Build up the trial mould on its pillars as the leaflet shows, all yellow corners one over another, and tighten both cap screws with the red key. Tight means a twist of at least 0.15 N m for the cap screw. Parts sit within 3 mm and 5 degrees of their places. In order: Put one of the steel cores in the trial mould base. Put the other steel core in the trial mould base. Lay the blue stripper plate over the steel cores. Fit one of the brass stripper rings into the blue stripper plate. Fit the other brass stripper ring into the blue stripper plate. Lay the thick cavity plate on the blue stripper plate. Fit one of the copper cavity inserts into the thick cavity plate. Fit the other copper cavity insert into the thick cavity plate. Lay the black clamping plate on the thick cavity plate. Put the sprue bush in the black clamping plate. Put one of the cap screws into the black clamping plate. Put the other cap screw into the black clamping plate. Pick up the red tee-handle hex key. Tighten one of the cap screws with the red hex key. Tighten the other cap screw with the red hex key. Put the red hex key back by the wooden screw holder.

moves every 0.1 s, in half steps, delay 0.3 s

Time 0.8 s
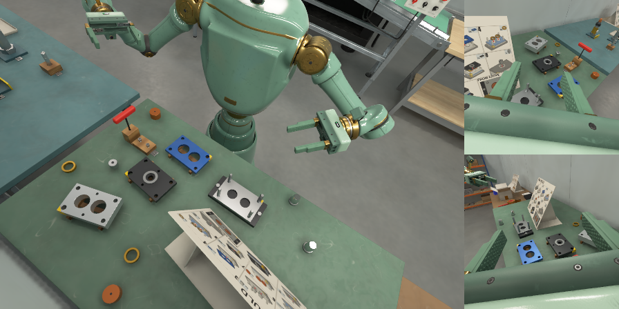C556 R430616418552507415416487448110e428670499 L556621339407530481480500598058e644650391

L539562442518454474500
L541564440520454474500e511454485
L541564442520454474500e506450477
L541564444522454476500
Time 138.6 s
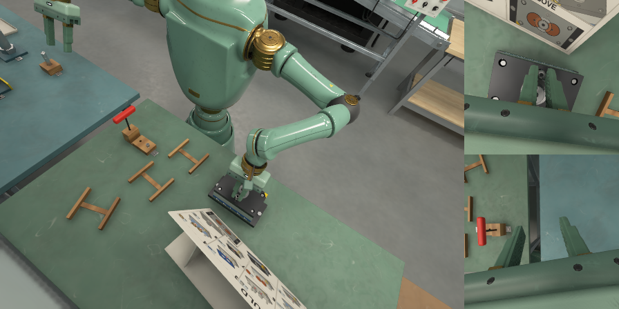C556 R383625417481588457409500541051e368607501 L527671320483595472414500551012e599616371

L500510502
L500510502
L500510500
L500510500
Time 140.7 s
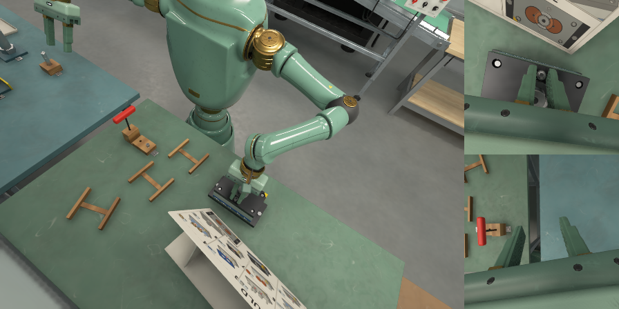C556 R383625417481588457409500541051e368607501 L526677320483594472414500551016e599618371

L500482500
L496464504500502500503
L470466523500510498500
L438482546500520498504
L415496562500526500500
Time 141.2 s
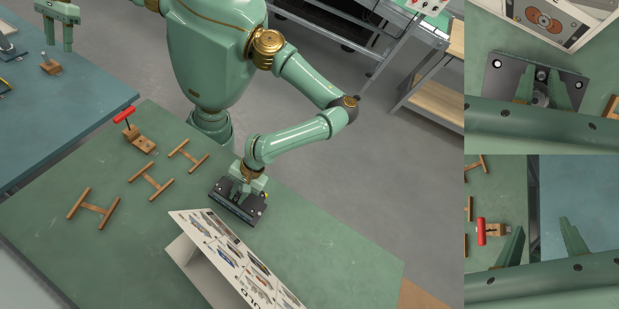C556 R383625417481588457409500541051e368607501 L526677320483594472414500551020e599617371

L410504566500526500500
L408508571500528500500
L406508571502530500500
L406508569502530500500e428512460
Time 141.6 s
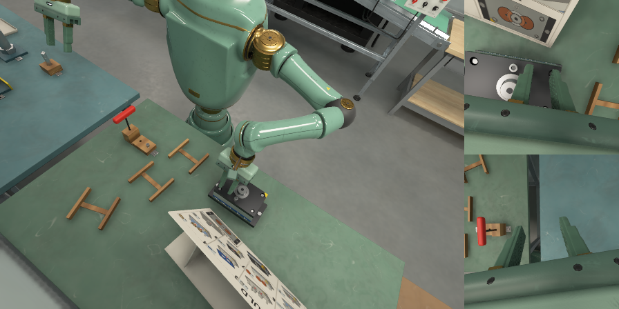C556 R383625417481588457409500541051e368607501 L515671328480594474421500561025e595618367

L408506567500528500500
L408506569500528502500
L410508570500528502500
L412508568500528500500
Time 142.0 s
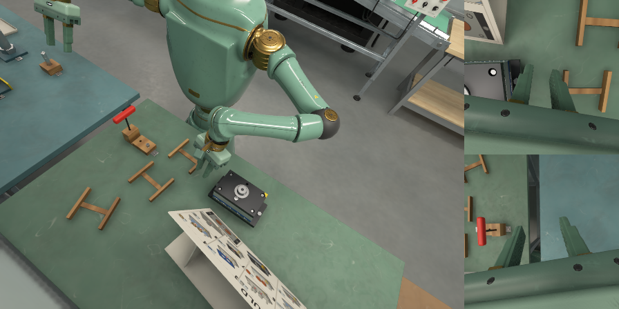C556 R383625417481588457409500541051e368607500 L498673341476595478433500575025e581622359

L410508568500528500500
L406506569502528500500
L410506568502528502500
L412508568500528502500
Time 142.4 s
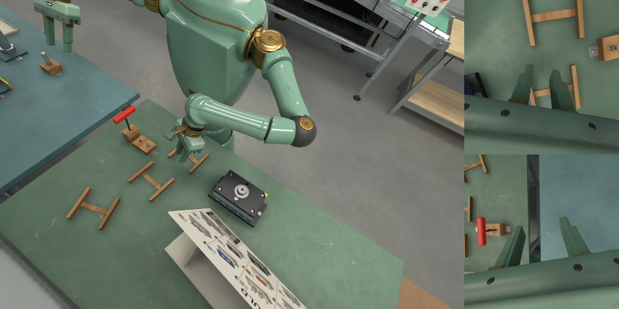C556 R383625417481588457409500541051e368607500 L476675357472595484452501588025e563625353

L417508562500526502500
L438516548500520500500
L464526527500512500500
L489522509
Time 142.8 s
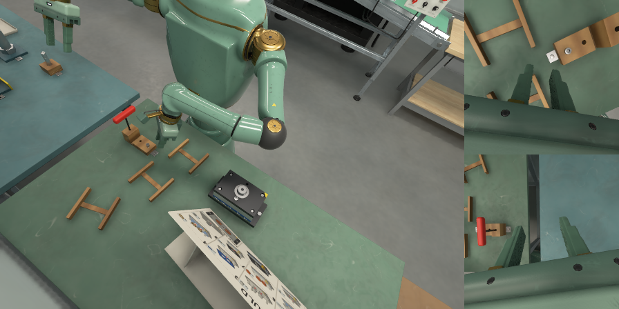C556 R383625417481588457409500541051e368607500 L457677371469595490471500596025e542628352

hold
hold
hold
L494518501500500502500
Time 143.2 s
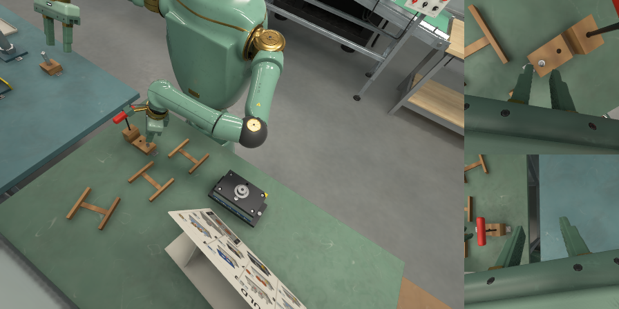C556 R383625417481588457409500541051e368607500 L448681378469595493481501598025e532630353

L488536501
L488544499
L490542499
L492534499500500502500
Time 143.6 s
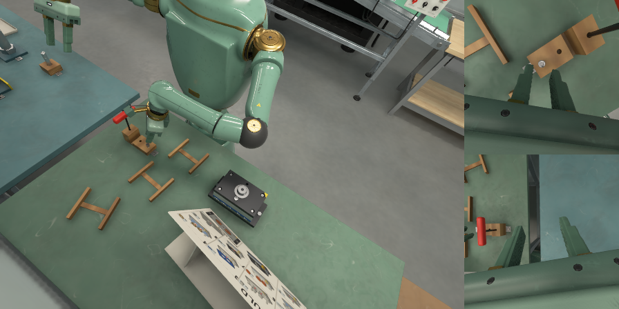C556 R383625417481588457409500541051e368607501 L448681378468595493481501598025e532631354

L496522500
L498510500
hold
hold
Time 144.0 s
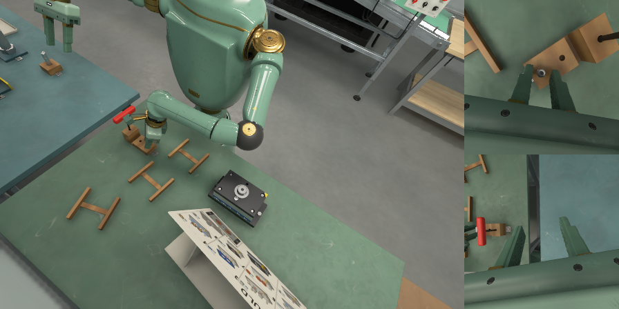C556 R383625417481588457409500541051e368607500 L445691378468595494481500598025e530637355

hold
L502500500500500500475
hold
hold
L500500502
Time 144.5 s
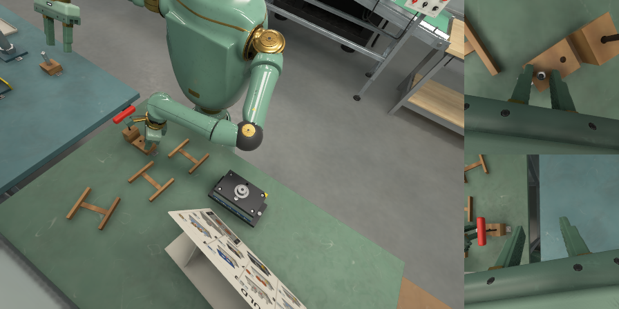C556 R383625417481588457409500541051e368607500 L444693378468594494481500598025e530637356

L500490502
L500474502
L510458495500498500500
L527452488500492500500
L550456477500486500500
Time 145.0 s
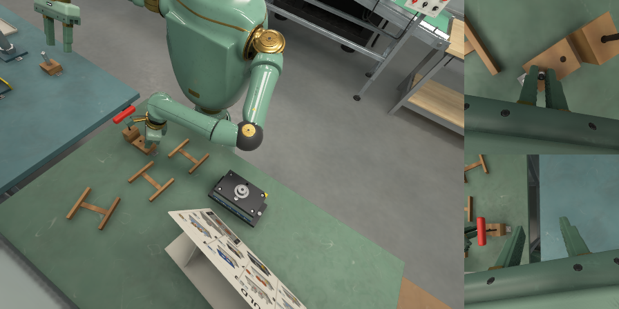C556 R383625417481588457409500541051e368607500 L445693378468594494481500598012e530637356

L573466465500480500500
L589476458500474498500
L594478455500472498500
L594478455500472498500
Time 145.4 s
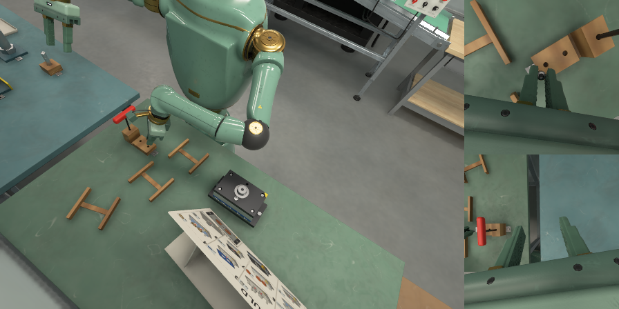C556 R383625417481588457409500541051e368607501 L450683375468594492476500597012e535632353

L596478455500472500500
L595480457500474500500
L595480457500474498500
L595478457502472498500
